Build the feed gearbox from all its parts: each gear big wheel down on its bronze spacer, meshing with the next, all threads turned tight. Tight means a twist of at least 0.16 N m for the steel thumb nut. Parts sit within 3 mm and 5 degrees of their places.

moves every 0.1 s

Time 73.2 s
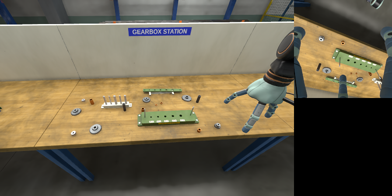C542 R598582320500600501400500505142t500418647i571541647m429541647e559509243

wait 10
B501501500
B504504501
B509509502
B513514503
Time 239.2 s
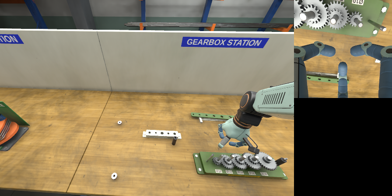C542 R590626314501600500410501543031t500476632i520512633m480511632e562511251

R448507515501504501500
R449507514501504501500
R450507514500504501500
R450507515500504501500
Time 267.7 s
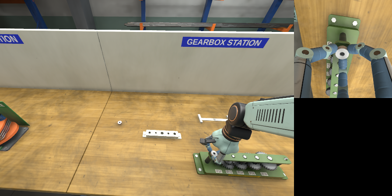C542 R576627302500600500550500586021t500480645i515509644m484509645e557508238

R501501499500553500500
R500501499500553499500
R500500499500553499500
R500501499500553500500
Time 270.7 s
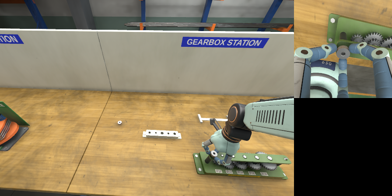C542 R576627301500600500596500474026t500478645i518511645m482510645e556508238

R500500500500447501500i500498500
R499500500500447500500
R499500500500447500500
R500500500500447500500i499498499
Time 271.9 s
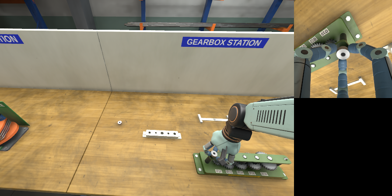C542 R576627301500600501449500586026t500478645i517510645m481510645e556508238

R500500500500448500500
R500500500500448500500m502500500
R500500500500447500500
R500500500499448500500i499499499
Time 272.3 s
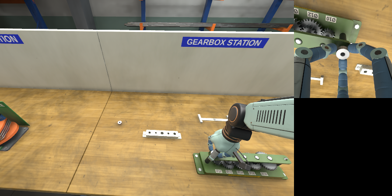C542 R576627301500600500403500526025t500478645i517509645m482510645e556508238

R500500500499447500500
R500500500500447500500
R500500500500447501500
R500500500500448501500m501500499
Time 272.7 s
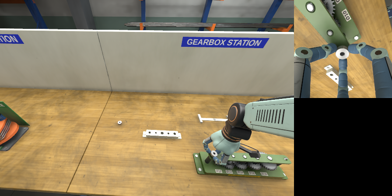C542 R576627301500600500414500450025t500478645i517510644m483510645e556508238

R501500500500447500500i500499500
R501500500501451500500
R500500500500469500500m500499500
R500500500500489500500i501498500
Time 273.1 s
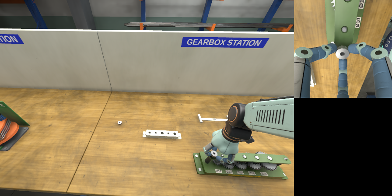C542 R576627301500600500454500411025t500478645i517510645m482510645e556508238

hold
Rm500501500
Rt500501502i503502502m501500502
R500500501500501500500
Rt500502501m502499501
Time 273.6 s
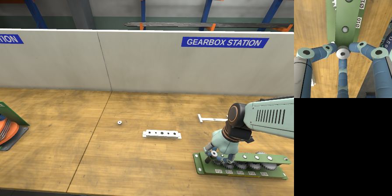C542 R576627301500600500454500411027t500479647i520511646m483510647e556508238

R500500500500503500500i498500500
R500500499500508500500t500505498i493496497m506497497
R500500500500525500500t500507497i490495496m508495496
R500500500500543500500t500504498i495497498m505497497
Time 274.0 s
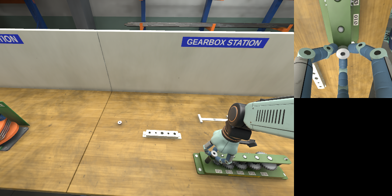C542 R576627301500600500432500427022t500481646i517510645m484509646e556508238

R501500500500551500500t500504498
R501500500500553500500t500505498i494497498m506496497
R500500500500553500500t500506497i493496497m508495496
R500499499500553499500t500507497i492495496m509494495
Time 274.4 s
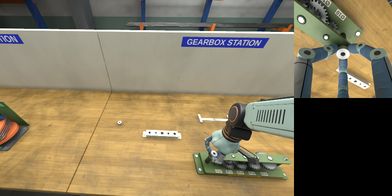C542 R576627301500600500401500487022t500481646i517510645m484510646e556508238

R500499499500552499500t500508497i491494496m510493495
R500500500500552500500i490494496
R500500500500552500500
R500499499500553500500m510493495
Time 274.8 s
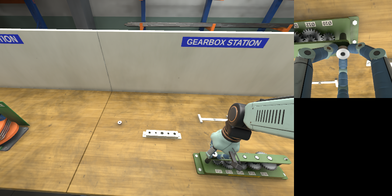C542 R576627301500600500427500568021t500481646i516509646m484509646e556508238

R500500499500553500500i490494495
R500500499500552500500
R500500500500553500500
R500500500500552500500
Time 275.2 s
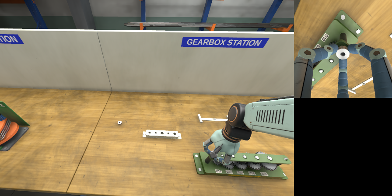C542 R576627301500600500497500600021t500481646i516510646m484509646e556508238

R500499499500552500500
R500500499500553500500
R500500500500553500500
R499500500500552500500
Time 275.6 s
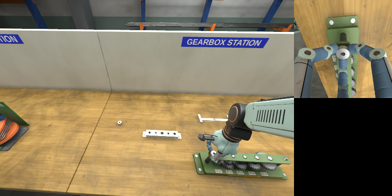C542 R576627301500600500568500573021t500481646i516510646m484509646e556508238

R499500500500553500500
R500500500500552500500
R500500500500553499500
R499500500500553499500
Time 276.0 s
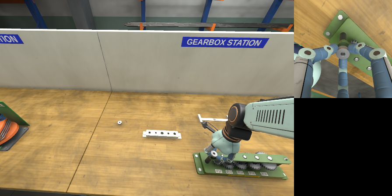C542 R576627301500600500600500503021t500481646i516510646m484509646e556508238

R499500500500553500500
R500500500500552500500
R500500500500552500500
R500500500500552500500
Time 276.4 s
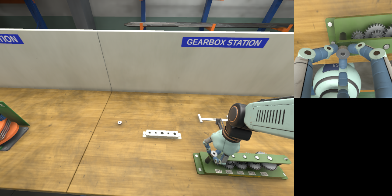C542 R576627301500600500573500432021t500481646i516509646m484509646e556508238

R500500500500553500500
R500500500500553499500
R500500500500553499500
R500500500500548500500
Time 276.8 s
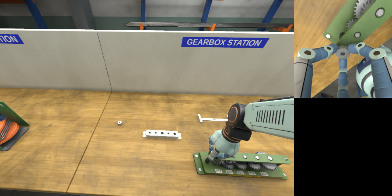C542 R576627301500600500504500400021t500481646i516509646m484509646e556508238

R500500500500531500500
R500500500500511500500t500508496i491493495m509492495
Rt500507497i493494496m507493496
Rt500505497i495496497m506495497
